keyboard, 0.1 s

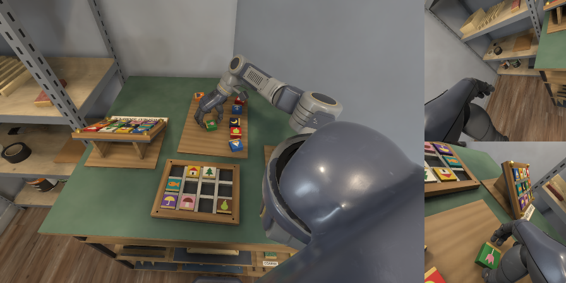R -7 550 579, 0 100 0, -96 0 -27, 51, tips 15 13 125, 24 79 126, 6 79 126, -10 40 66, -21 39 60. L -481 386 -60, 0 100 0, 68 0 -73, 96, tips 15 12 123, 21 -106 124, 4 -106 125, -13 -107 122, -28 -104 102. Base. Head -43 49. Camera 590, 0 76 66, 100 0 0

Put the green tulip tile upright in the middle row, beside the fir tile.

R> a1 f2 x8 thumb 0 3 0 index 0 -4 0 middle 0 -3 0
